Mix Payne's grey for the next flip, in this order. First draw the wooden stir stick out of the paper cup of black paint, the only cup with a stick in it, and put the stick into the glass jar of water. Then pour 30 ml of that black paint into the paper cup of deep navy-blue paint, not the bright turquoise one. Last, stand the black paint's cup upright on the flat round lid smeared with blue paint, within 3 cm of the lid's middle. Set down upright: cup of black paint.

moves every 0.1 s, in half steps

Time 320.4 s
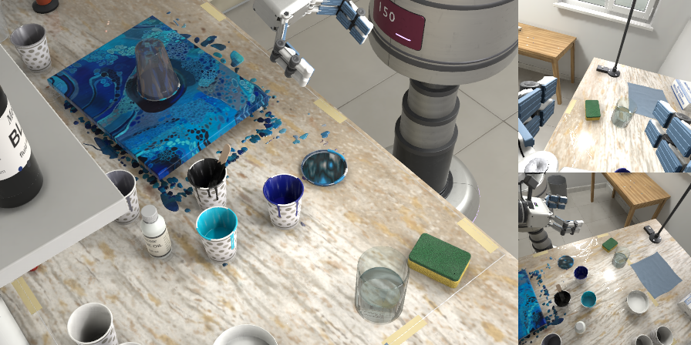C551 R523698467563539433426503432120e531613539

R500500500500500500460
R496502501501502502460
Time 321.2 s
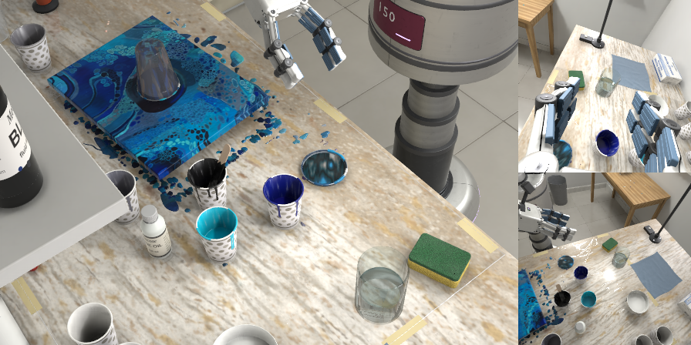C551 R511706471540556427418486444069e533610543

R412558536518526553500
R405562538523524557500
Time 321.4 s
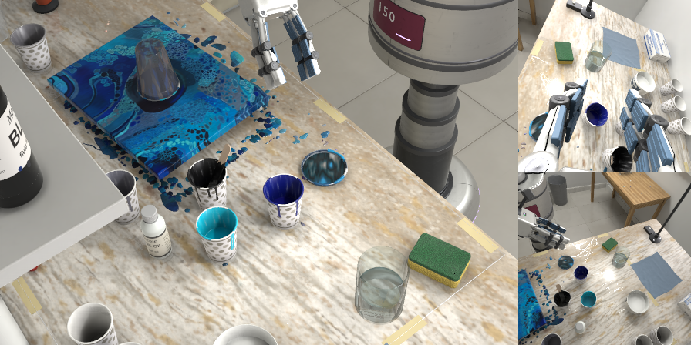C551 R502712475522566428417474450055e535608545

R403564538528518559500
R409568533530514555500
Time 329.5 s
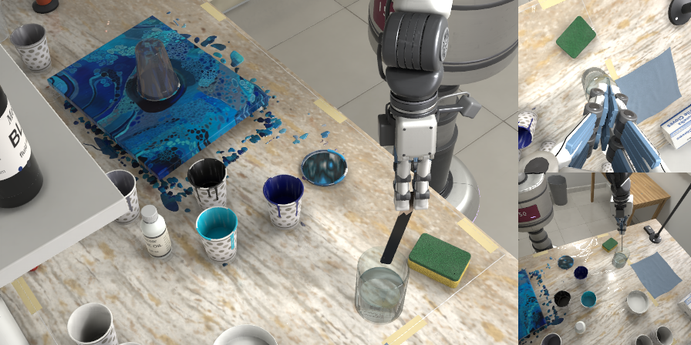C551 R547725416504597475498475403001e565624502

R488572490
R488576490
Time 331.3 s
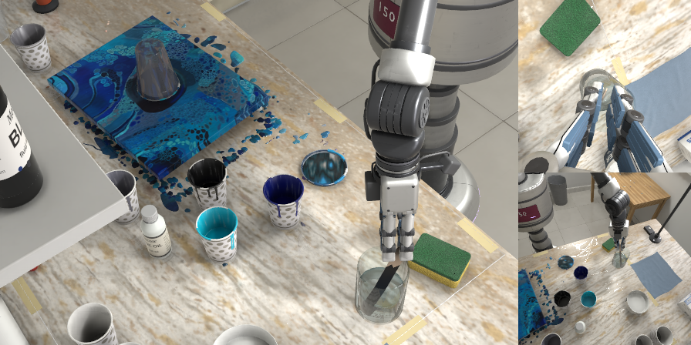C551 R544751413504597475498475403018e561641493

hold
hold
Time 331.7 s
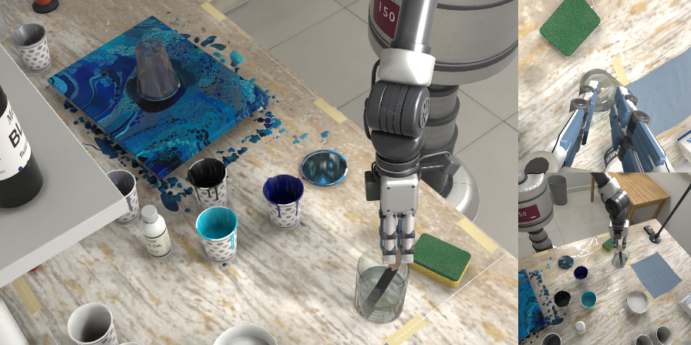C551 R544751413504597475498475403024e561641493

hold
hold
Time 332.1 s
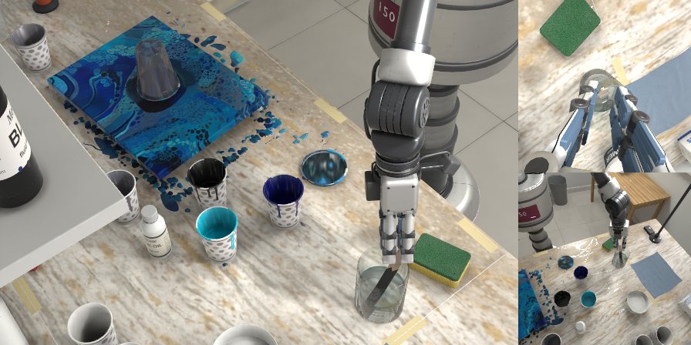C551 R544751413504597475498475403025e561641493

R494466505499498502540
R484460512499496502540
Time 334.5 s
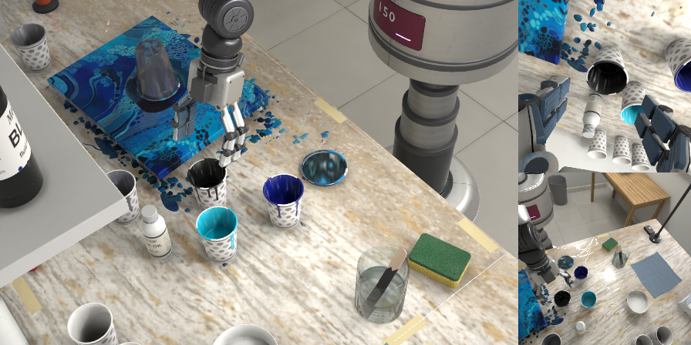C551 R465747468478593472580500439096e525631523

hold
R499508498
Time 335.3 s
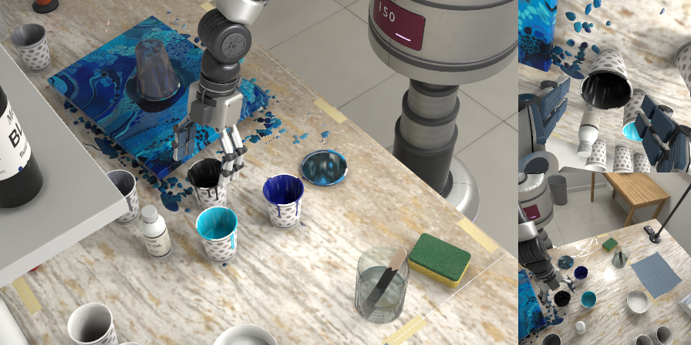C551 R463760465478593472580500439096e522641520

R497562497
R498552499
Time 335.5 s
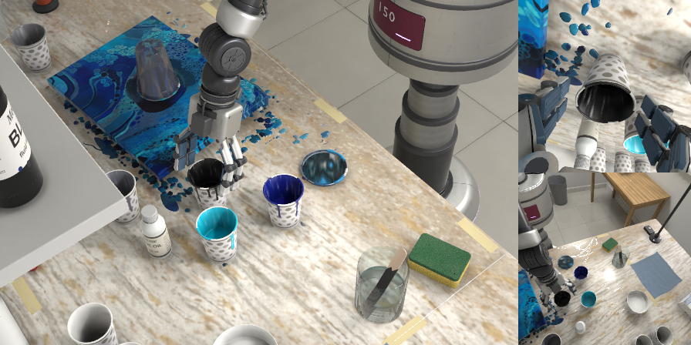C551 R463767465478593472580500439096e520647518

R500542500
R500528500
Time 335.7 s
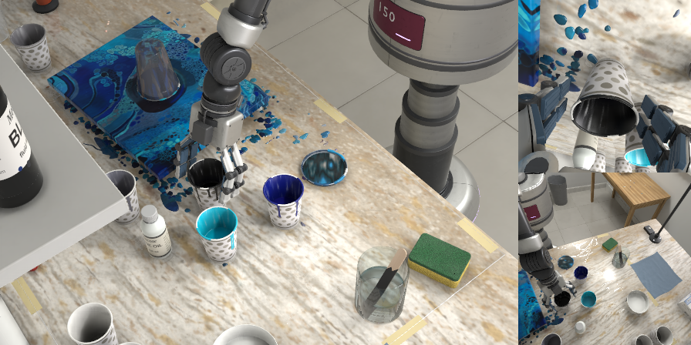C551 R462771465478593472580500439096e519650518

R500518500
hold
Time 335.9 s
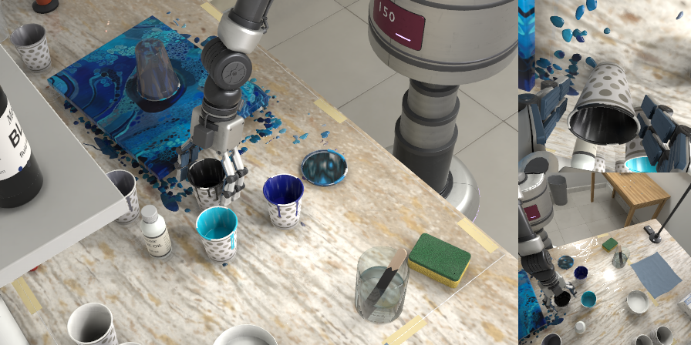C551 R463773465478593472580500439096e519652517

hold
hold
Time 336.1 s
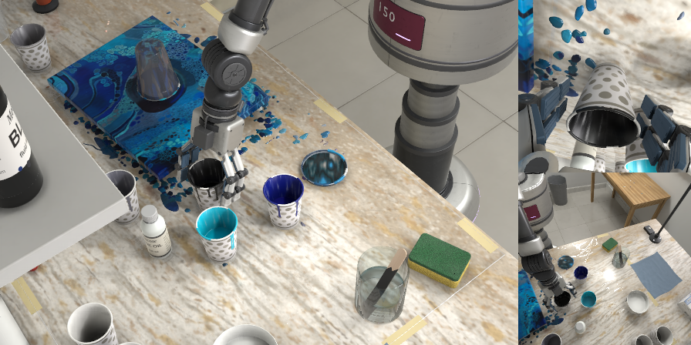C551 R462774465478593472580500439096e519652517

R500500500
hold
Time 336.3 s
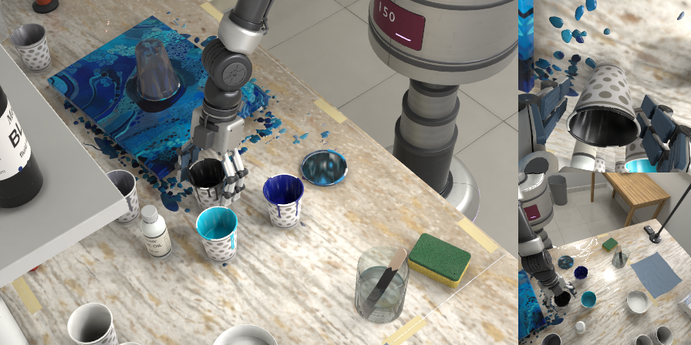C551 R462774465478593472580500439096e519652517

R500500500500500500466
hold
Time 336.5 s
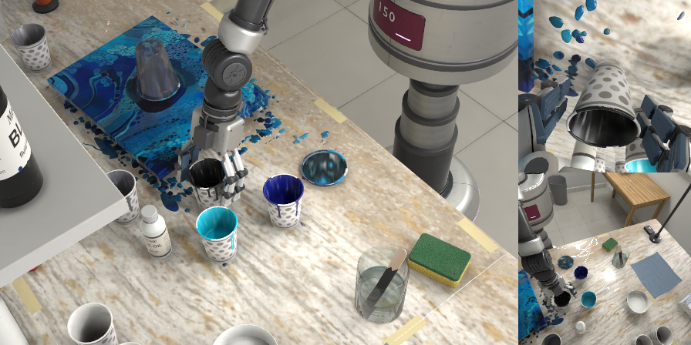C551 R462774465478593472580500439094e519652517

hold
hold
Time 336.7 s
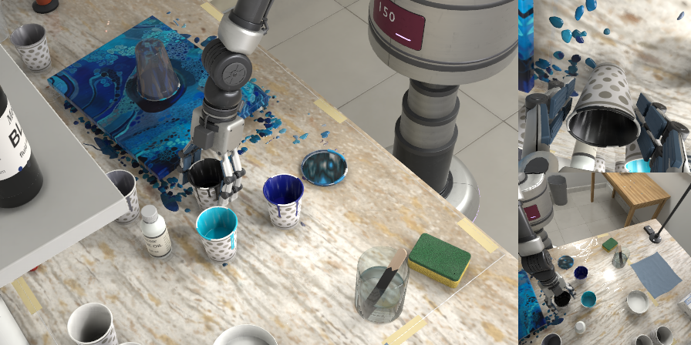C551 R463774465478593472580500439080e519652517

hold
hold
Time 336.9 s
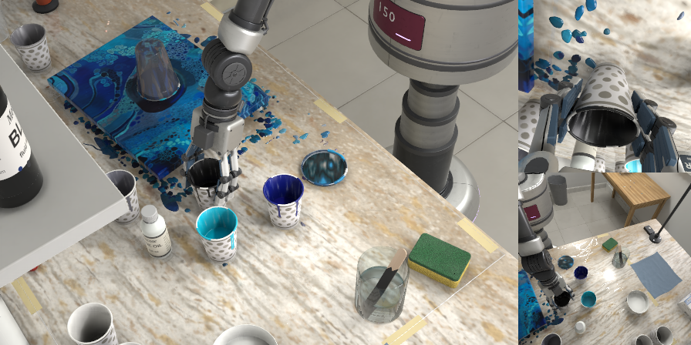C551 R463774465478593472580500439067e519652517

hold
hold
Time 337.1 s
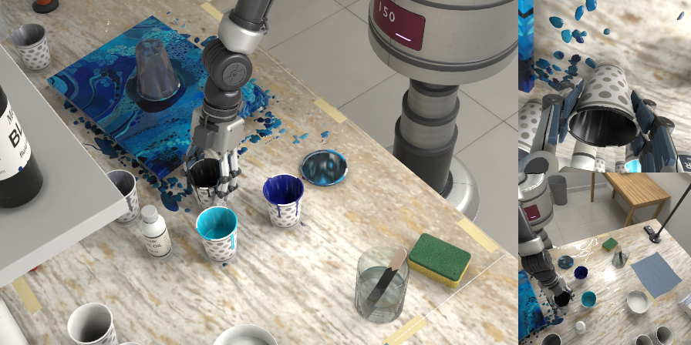C551 R463774465478593472580500439065e519652517

R500500500500500500494
hold
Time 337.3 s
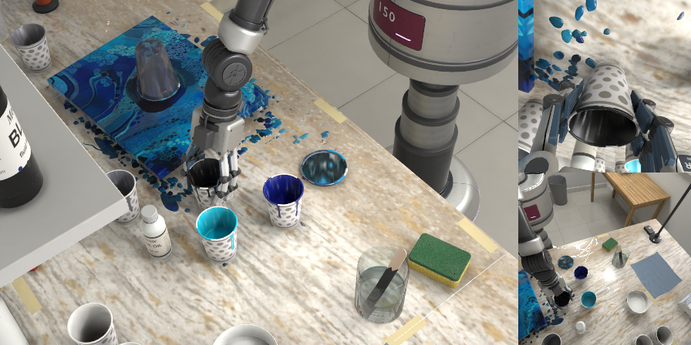C551 R463774465478593472580500439064e519652517

hold
hold
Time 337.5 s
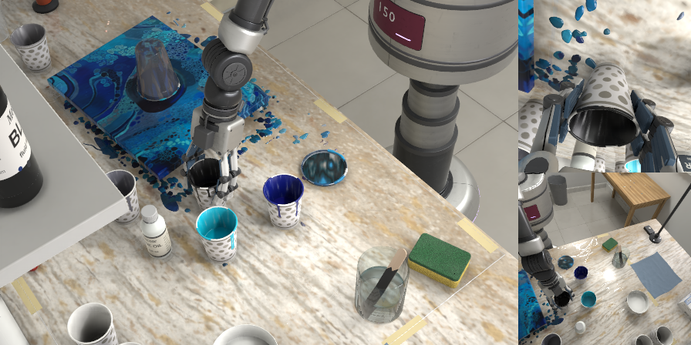C551 R463774465478593472580500439064e519652517

hold
R500496500
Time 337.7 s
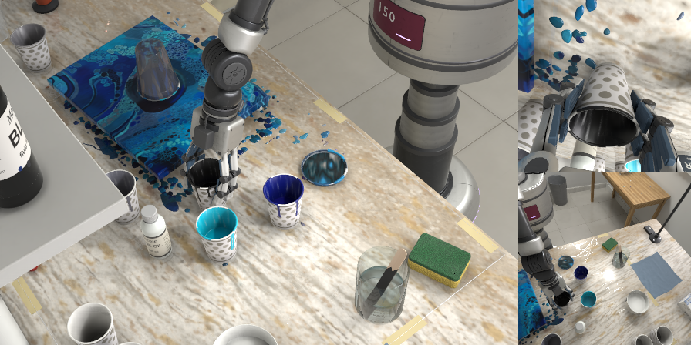C551 R463774465478593472580500439064e519652517

R500490500
R500478500
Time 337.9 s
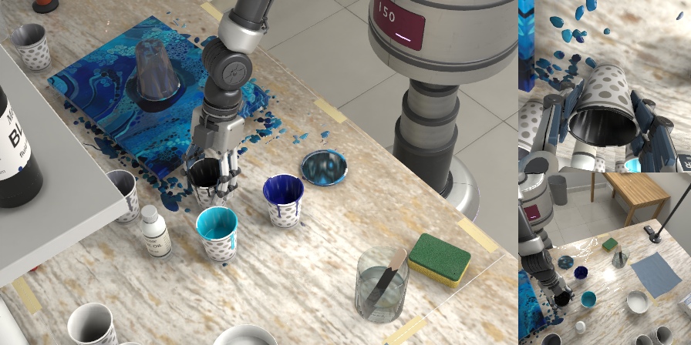C551 R463773465478593472580500439064e519651517

R500466500
R502456501502496501500
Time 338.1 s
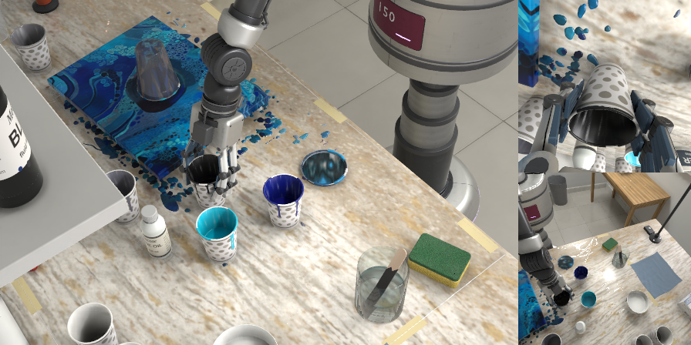C551 R462770465478593472579500439064e520649518

R504448501504494499500
R508448500506488500500
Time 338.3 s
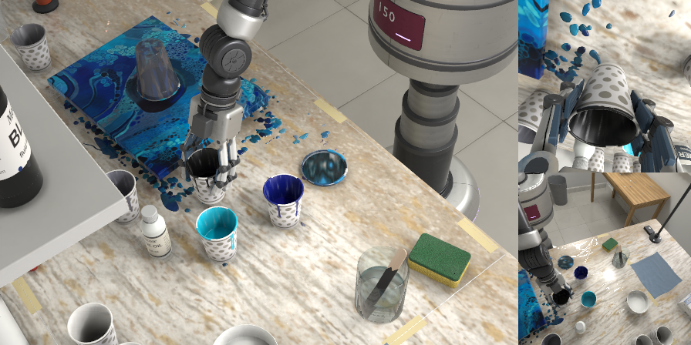C551 R463765465478594472581501441064e521645519

R512454502508482500500
R516468503512474502500
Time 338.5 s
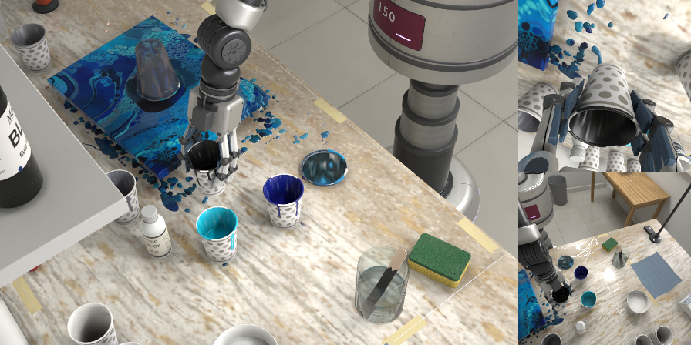C551 R464760465480594473584503446064e522641519

R518478503516470501500
R520484502518466501500
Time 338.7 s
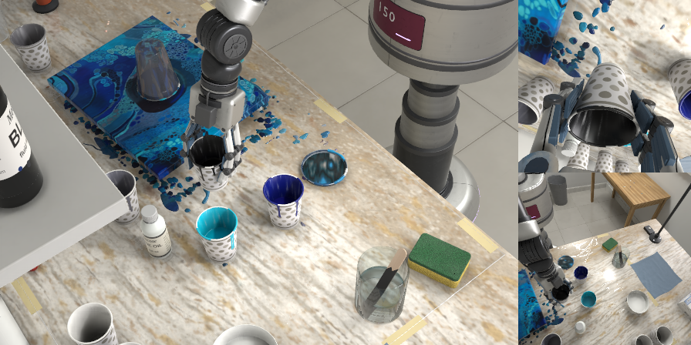C551 R466757466482595477589506455064e523640519

R522488502520464502500
R522490502520464502500
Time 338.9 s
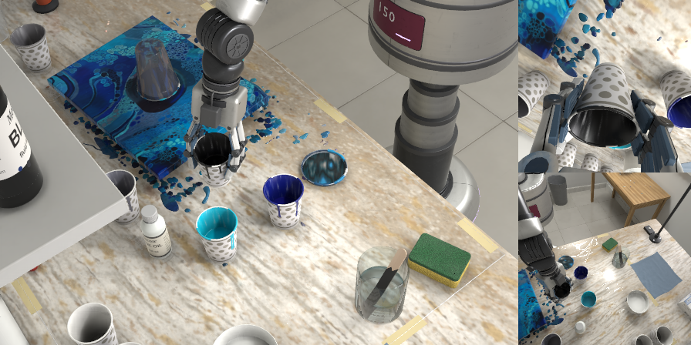C551 R468756466484597481594509467064e524639518

R520490502520464502500
R520490502520464504500
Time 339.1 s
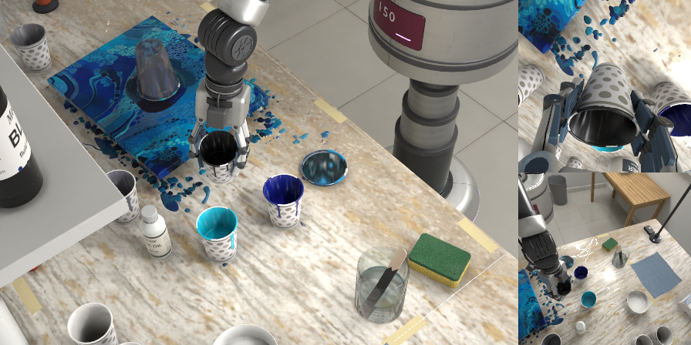C551 R470755466485598486597512480064e526639517

R522490502520464504500
R522490504520466502500
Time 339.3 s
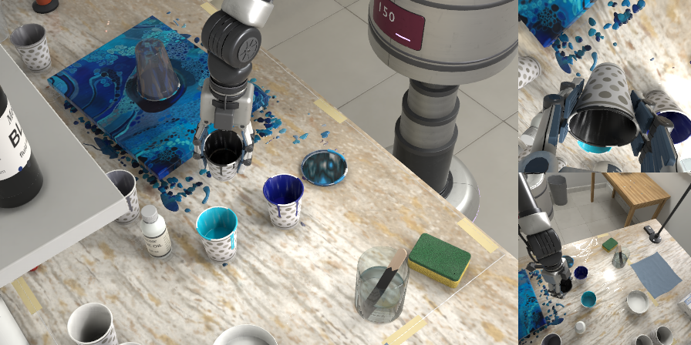C551 R472754466485598491599514494064e527638516

R520490504522466502500
R520492504522466502500
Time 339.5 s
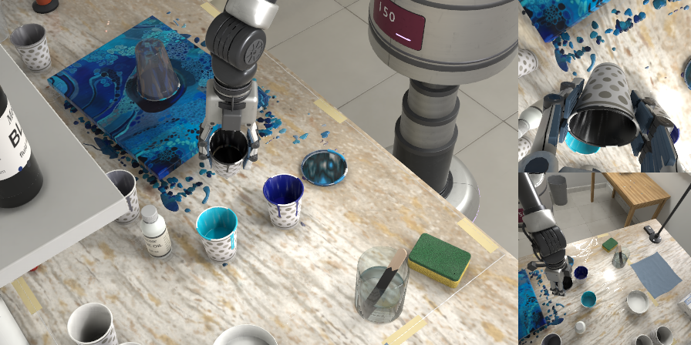C551 R474753467485599497599515506064e529638514

R520490502522466502500
R522490502522466502500
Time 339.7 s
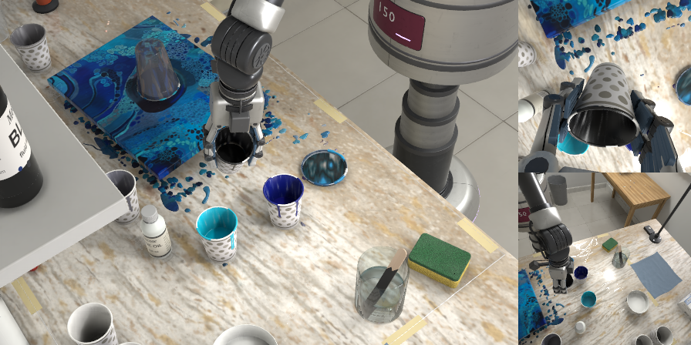C551 R476752467485599502597515520064e530638512

R520490504524466503500
R520490504524466503500
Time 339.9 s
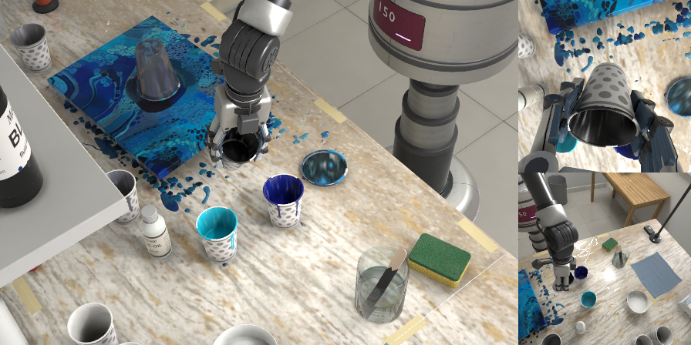C551 R478751467483598508594514532064e532638511

R520490504524468503500
R520490504524468503500
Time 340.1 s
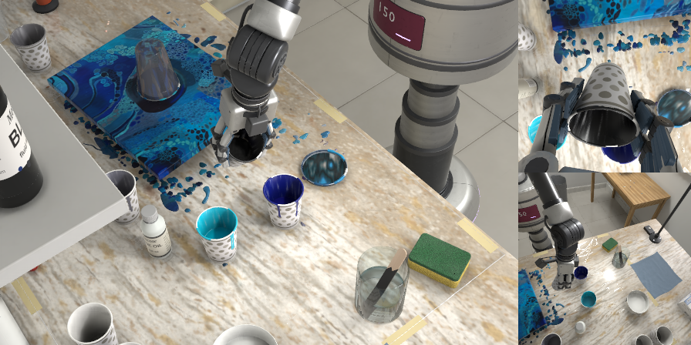C551 R480750468480597514589511544064e534638509

R518490503526468504500
R516492503526470504500
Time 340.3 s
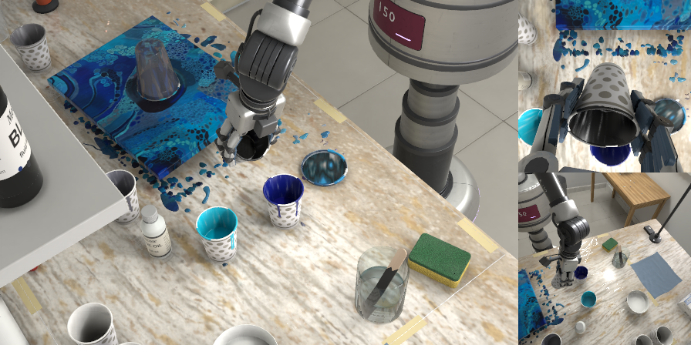C551 R482749468477595520584508554064e536638507

R516494503525474506500
R514498502524480509500
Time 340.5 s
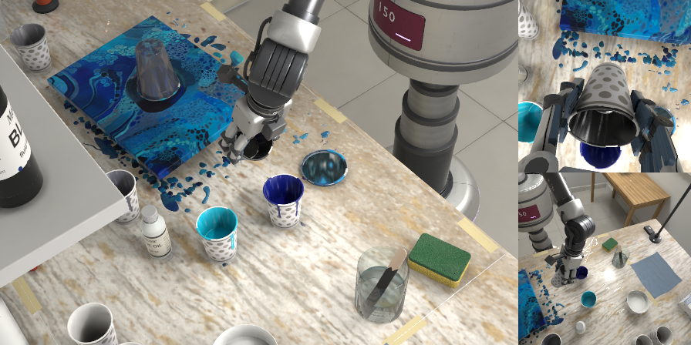C551 R484749469474593527578504563064e539639505

R510500501524486511500
R506504500521492513500
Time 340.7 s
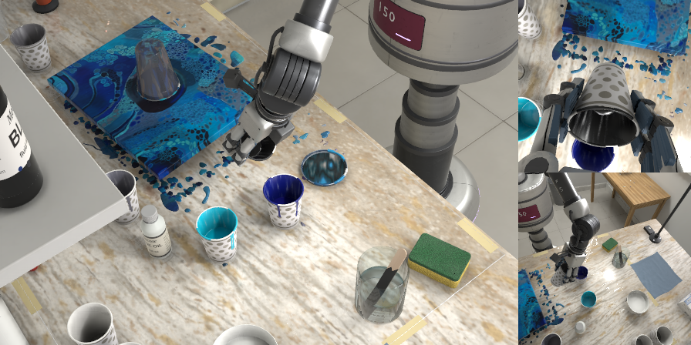C551 R485749469468589533574502567064e541641502

R502504499517496513500
R502504501512498510500
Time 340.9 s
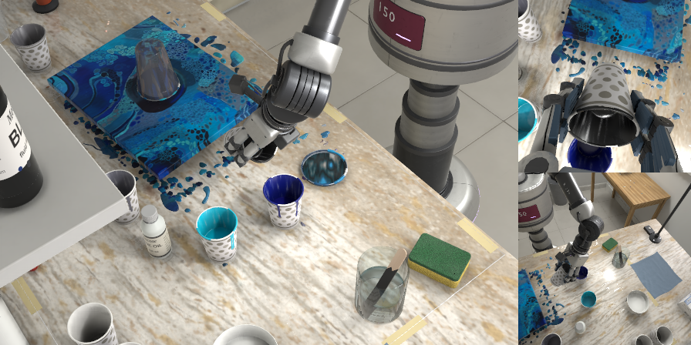C551 R485749469464585538573501568064e542644500

R500502500507498506500
R500502500503500503500
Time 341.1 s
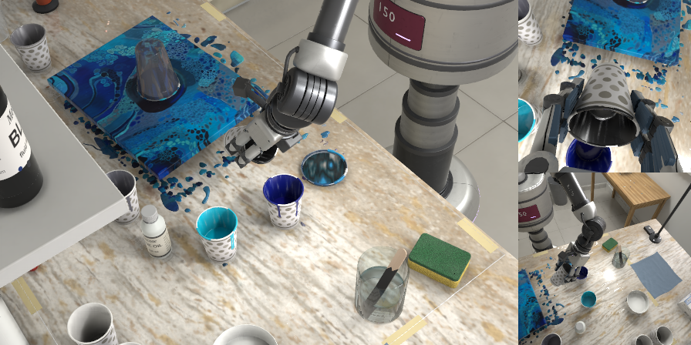C551 R485749469462583540572501569064e543645499

hold
hold
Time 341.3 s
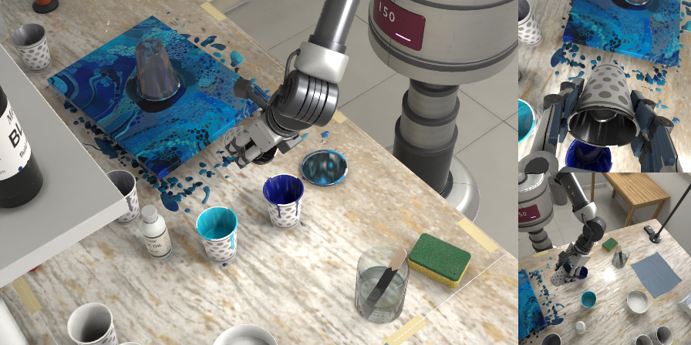C551 R485749469461583540573501569064e543646499

hold
hold
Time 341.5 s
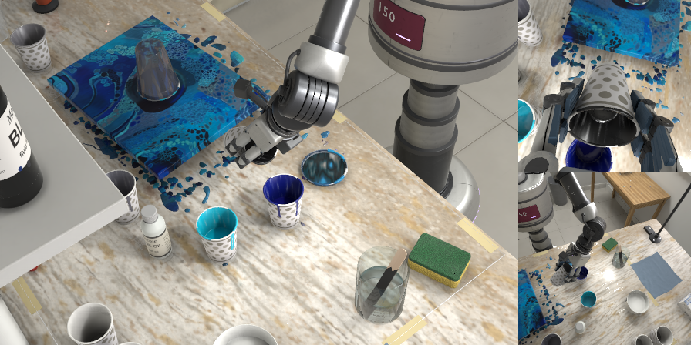C551 R485749468461583540573501569064e543646499

hold
hold
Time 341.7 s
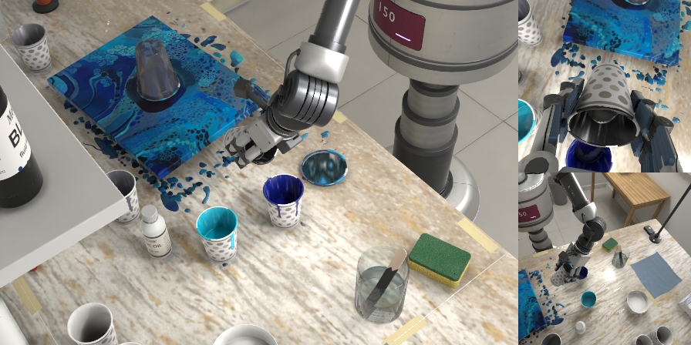C551 R485749468461583540573501569064e543646499

hold
hold
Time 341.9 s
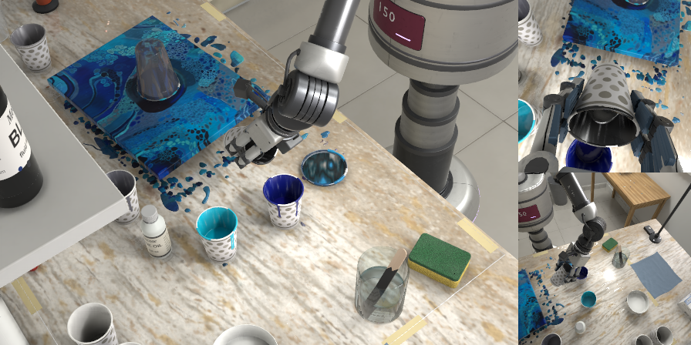C551 R485749468461583540573501569064e543646499

hold
R502502499503500503500
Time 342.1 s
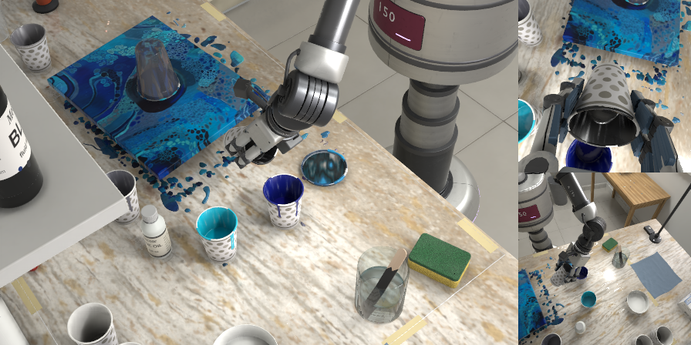C551 R485749468461583540573501569064e543646499

R506506495505500506500
R509514490508500509500
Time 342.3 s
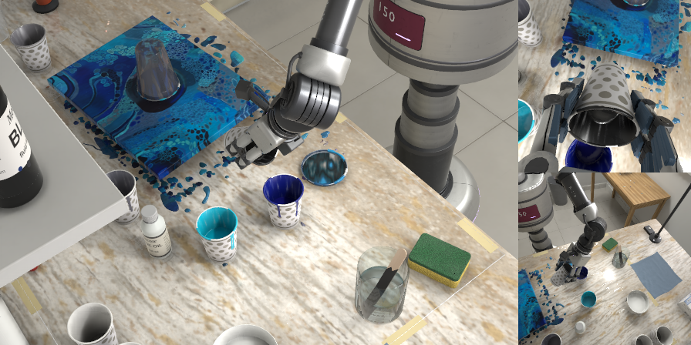C551 R486750468460582541573501569064e544647498

R510518486512500510500
R513522485516500515500
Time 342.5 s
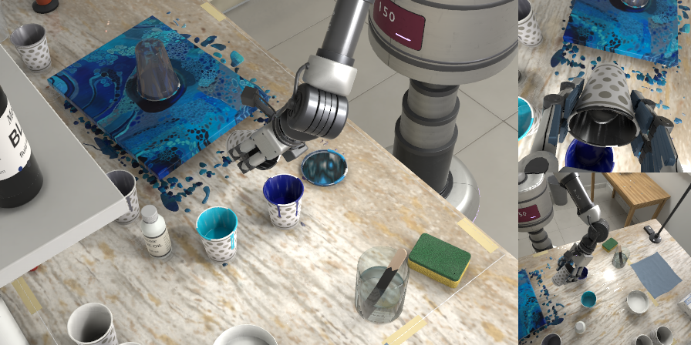C551 R487752467457579544573501569064e545651496

R515520484520500518500
R515514486520500518500
